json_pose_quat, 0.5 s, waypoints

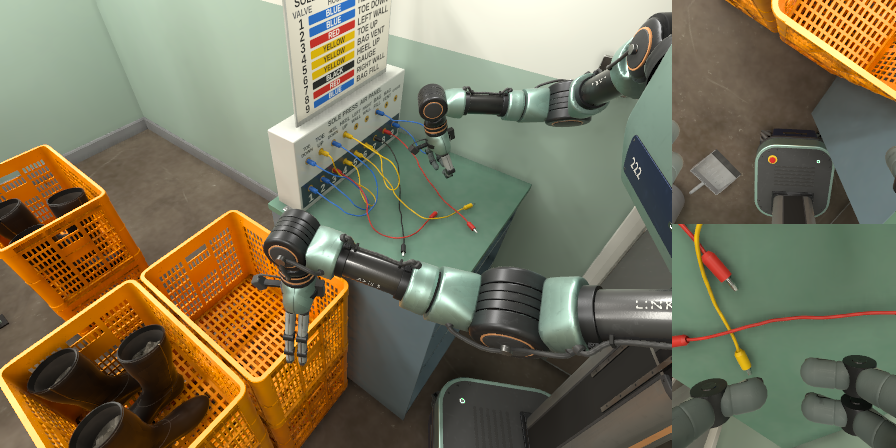R 338 -488 117, -29 -9 -95, 43 -90 -5, 18, tips 0 -18 129, 12 17 130, -12 17 131. L 615 83 163, 0 0 -100, 0 -100 0, 126, tips 0 75 145, 12 -74 147, -12 -74 147. Base. Camera 480 444 823, 13 -68 -72, -98 -17 -2
{"right": {"position": [0.338, -0.488, 0.117], "rotation": [0.011, 0.964, 0.220, -0.151], "gripper": 0.018, "thumb": [0.000, -0.018, 0.129], "index": [0.012, 0.017, 0.130], "middle": [-0.012, 0.017, 0.131]}, "left": {"position": [0.615, 0.083, 0.163], "rotation": [0.001, -1.000, -0.001, 0.001], "gripper": 0.126, "thumb": [0.000, 0.075, 0.145], "index": [0.012, -0.074, 0.147], "middle": [-0.012, -0.074, 0.147]}, "base": [0.000, 0.000, 0.000]}

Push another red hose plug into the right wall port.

{"right": {"position": [0.283, -0.430, 0.083], "rotation": [0.001, 0.984, -0.079, -0.159], "gripper": 0.019, "thumb": [0.000, -0.019, 0.130], "index": [0.012, 0.018, 0.130], "middle": [-0.012, 0.018, 0.131]}}
